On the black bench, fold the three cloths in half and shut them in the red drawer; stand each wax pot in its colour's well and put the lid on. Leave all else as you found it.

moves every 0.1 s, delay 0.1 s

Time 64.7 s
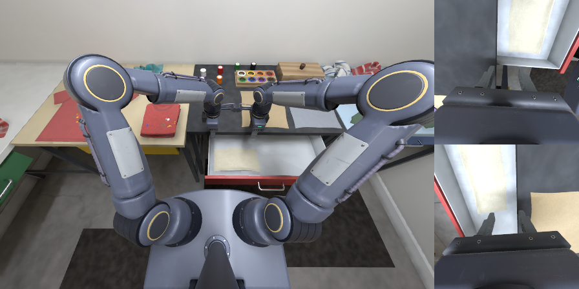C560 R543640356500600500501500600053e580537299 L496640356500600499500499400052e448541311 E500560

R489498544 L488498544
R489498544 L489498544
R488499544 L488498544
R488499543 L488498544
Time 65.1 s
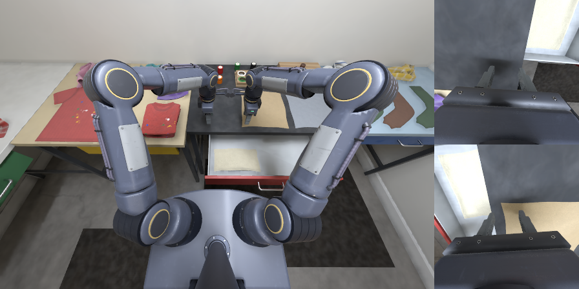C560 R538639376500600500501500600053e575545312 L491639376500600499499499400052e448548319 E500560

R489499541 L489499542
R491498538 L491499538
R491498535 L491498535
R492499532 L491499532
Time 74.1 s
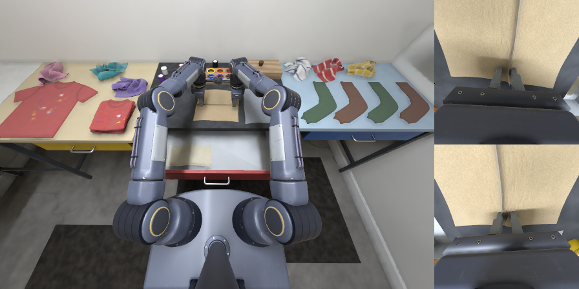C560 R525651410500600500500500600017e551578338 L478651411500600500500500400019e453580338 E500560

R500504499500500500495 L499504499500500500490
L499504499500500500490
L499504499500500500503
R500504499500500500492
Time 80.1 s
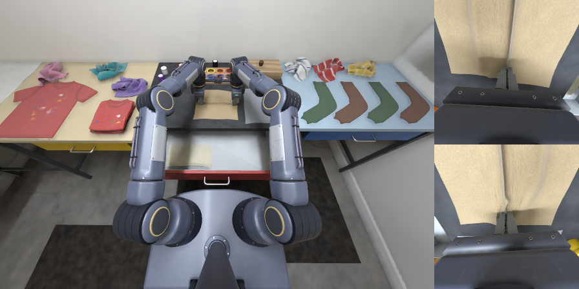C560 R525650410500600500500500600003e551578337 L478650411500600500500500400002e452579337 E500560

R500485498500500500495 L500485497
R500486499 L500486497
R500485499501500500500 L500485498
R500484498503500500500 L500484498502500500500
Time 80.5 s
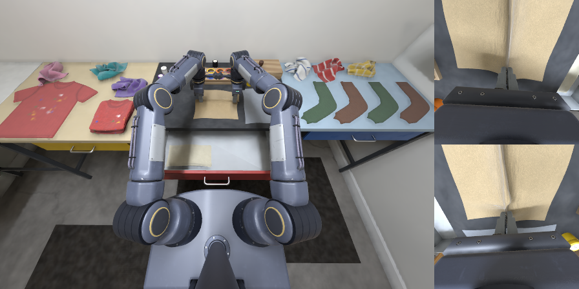C560 R525644410500600500500500600002e550576336 L478644410500600501500501400002e452576336 E500560

R500482498503500500500 L500482498503500500500
R500480498503500500500 L499481498503500500500
R500481499504500500500 L499481498504500500500
R500481499505500500500 L500480498504500500500
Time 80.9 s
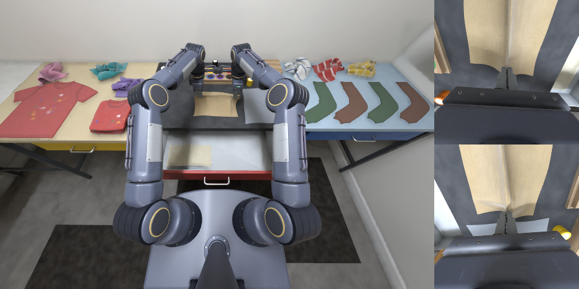C560 R525634410500600505500495600002e552568333 L478634410500600506500506400002e451569333 E500560

R501480499505500500500 L500479499504500500500
R501480499504500500500 L500480499505500500500
R500481499504500500500 L500482499505500500500
R500481498505500500500 L500482499504500500500
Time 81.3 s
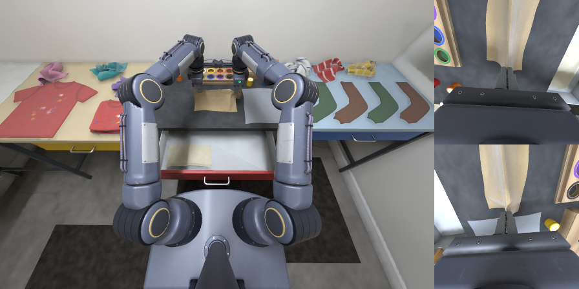C560 R525625410500599512500488599002e553562330 L478625410500599512500512401002e449563329 E500560

R500483498505500500500 L500483499504500500500
R500485498504500500500 L500485498504500500500
R500488498503500500500 L499488498503500500500
R500491498502500500500 L499490498503500500500
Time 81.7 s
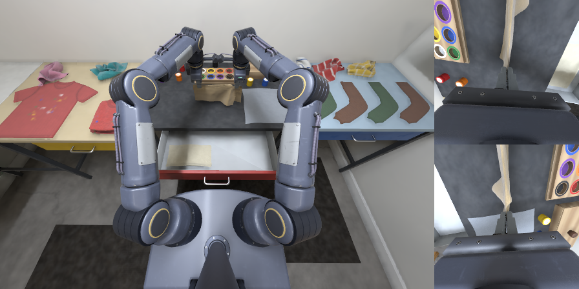C560 R525619410500598518500482598002e554558327 L478619410500599517500517401002e448559327 E500560

R500497498 L500497498
R500503498 L500503497
R500507498 L500507497
R500508497 L500507497
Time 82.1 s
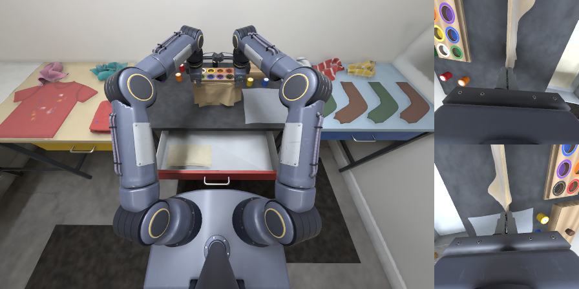C560 R525618410500598519500481598002e555557326 L478618410500598519500519402002e448557326 E500560

R500508496 L500508497
R500509496 L500509496
R501512492501500500500 L500513492
R500514487 L499515488
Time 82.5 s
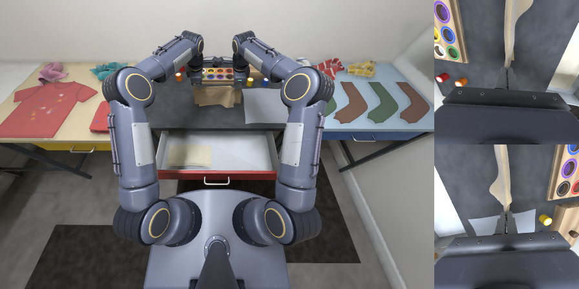C560 R525623408500598519500481598002e556556325 L478623408500598519500519402002e446556325 E500560

R500516483 L499516483501500500500
R500518481501500500500 L499517481
R500518480 L500519480501500500500
R500518480501500500500 L500519480501500500500
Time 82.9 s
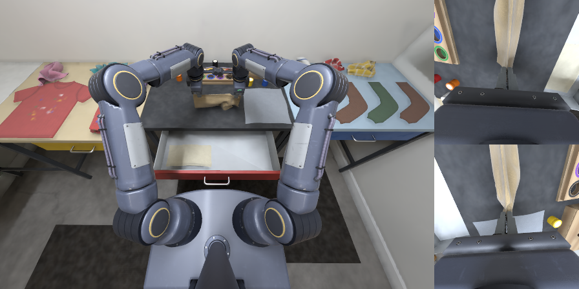C560 R525629401500598520500480598002e559552322 L478629401500598520500520402002e443553322 E500560

R500518481502500500500 L500517481502500500500
R500517481502500500500 L500517481502500500500
R500517481503500500500 L500517481503500500500
R500517482503500500500 L500517481503500500500
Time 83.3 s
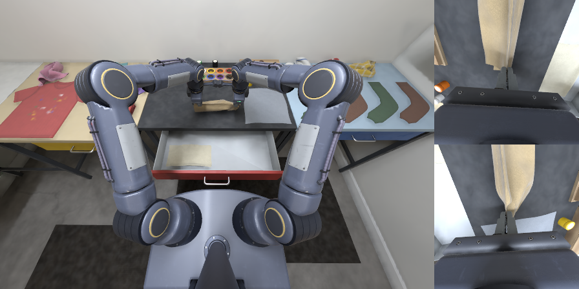C560 R525638392500597524500476597002e561547317 L478638392500597524500524403002e441548317 E500560

R500516482503500500500 L500516481503500500500
R499515482503500500500 L500515482503500500500
R500513482504500500500 L499513482503500500500
R500511482504500500500 L499512483504500500500
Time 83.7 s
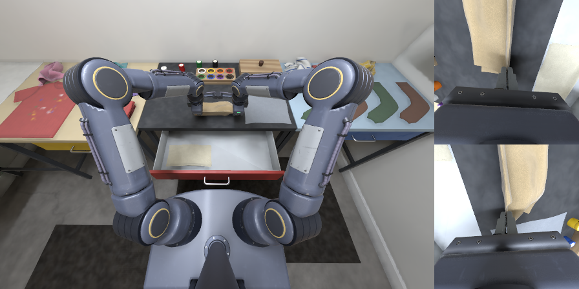C560 R525643386500596528500472596002e561545315 L478643386500596528500528404002e441545315 E500560

R500511481503500500500 L500511482504500500500e500494493
R500510483503500500500 L500510483503500500500
R500509486503500500500 L500508485503500500500
R500507488502500500500 L500507488
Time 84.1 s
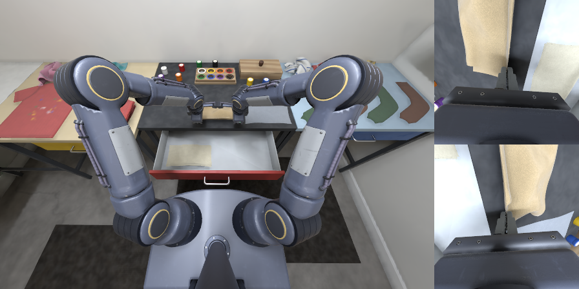C560 R525648378500594533500467594002e560542311 L478648379501595533500533405002e441543312 E500560

R500504493 L500504493501500500500
L500502497
hold
hold
hold
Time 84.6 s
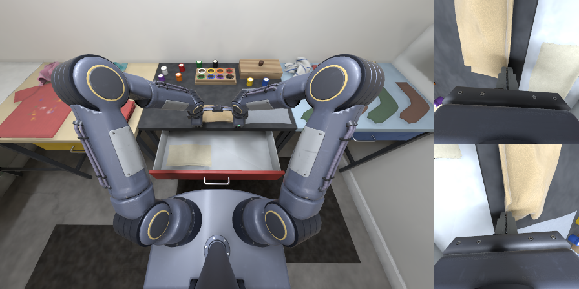C560 R525649376500594534500466594002e559541310 L478649376500594534500534406002e442541310 E500560

hold
R499501500501500500500 L499500500
hold
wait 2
R500495495499500500500 L500495495499500500500
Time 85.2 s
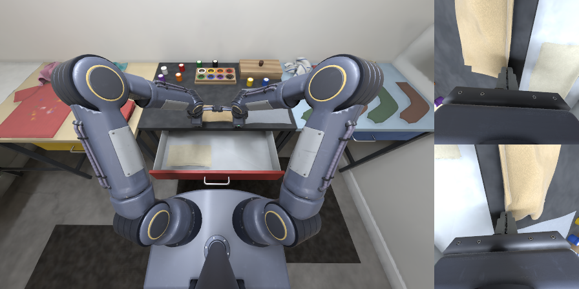C560 R525649376500594534500466594002e558541310 L477649376500594534500534406002e442541310 E500560

R500489490497500500500 L500489490498500500500
R500484485496500500500 L499485485496500500500
R500482483495500500500 L500483483495500500500
R500481483495500500500 L500482483495500501500
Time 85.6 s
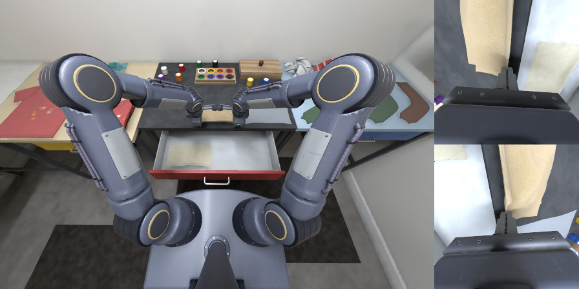C560 R525645373500595531500469595002e561539307 L477645373501595531500531405002e440539307 E500560

R500481484495500500500 L500481483494500501500
R500482485494500500500 L500482484494500500500
R500483486494500500500 L499483486494500500500
R500484486494500500500 L500483487494500500500
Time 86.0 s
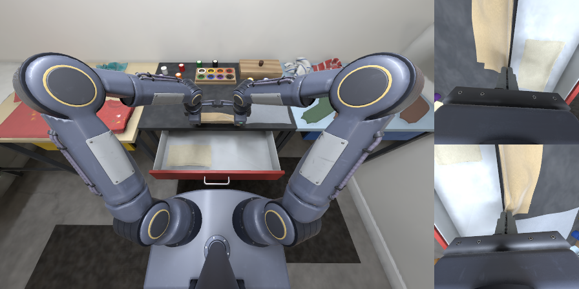C560 R525636366500597523500477597002e565536301 L477636366500597523500523403002e436536302 E500560

R500484486494500500500 L500483487494500500500
R500483487493500500500 L500484487494500500500
R500485487494500500500 L499485487494500500500
R499488489495500500500 L500488489494500500500
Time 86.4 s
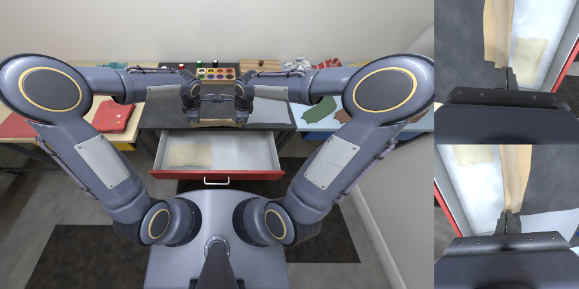C560 R525628360500599512500488599002e568534297 L477628360500599512500512401002e433534297 E500560

R499491492495500500500 L500491492495500500500
R500500496 L500501496
R501511499498500500500 L500510500499500500500
R500517502 L500517502499500500500
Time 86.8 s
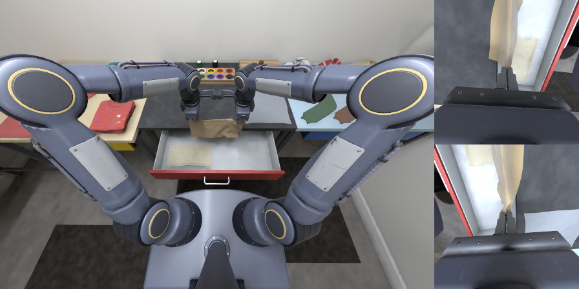C560 R525625357500600507500493600002e568534297 L477625357500600507499507400002e433534297 E500560

R500519503 L499519502499500500500
R500517502 L500518502
R501514501 L500514501
R501508500500500500500 L500508500
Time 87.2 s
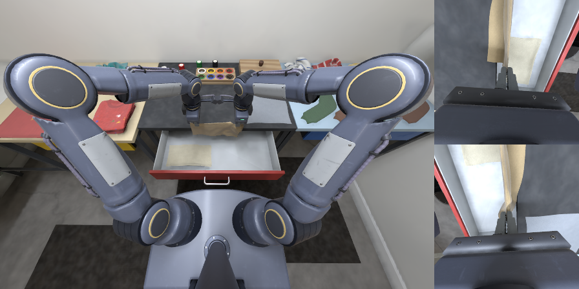C560 R524632358500600506500494600002e567536301 L477632358500600506499506400002e434536301 E500560

R500503499
hold
hold
hold
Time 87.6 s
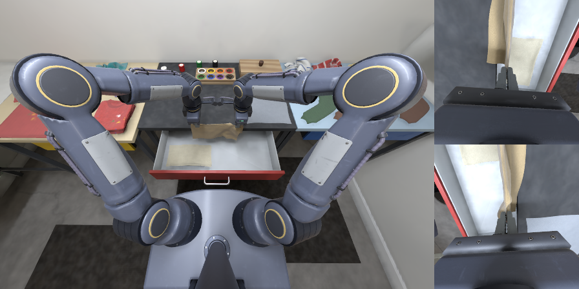C560 R525634358500600506500494600002e566536302 L477634359500600506499506400002e435537302 E500560

hold
hold
hold
hold
